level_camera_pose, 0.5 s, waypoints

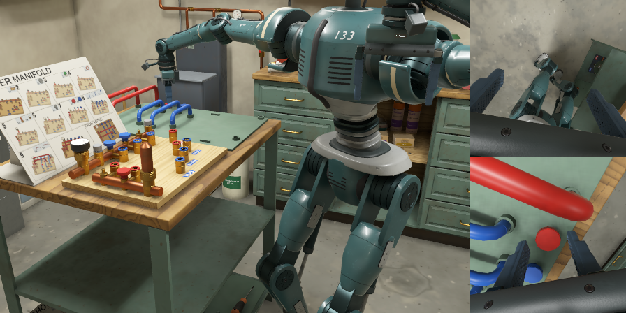R -268 491 1783, 0 100 -1, -22 1 98, 50. L 282 213 794, 0 100 -1, -95 0 32, 110. Base. Camera 1399, 0 39 92, 100 0 0
R433623696500600499478501598050 L571553448500600499405500532110 B500500500

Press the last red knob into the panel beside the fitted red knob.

R433627696
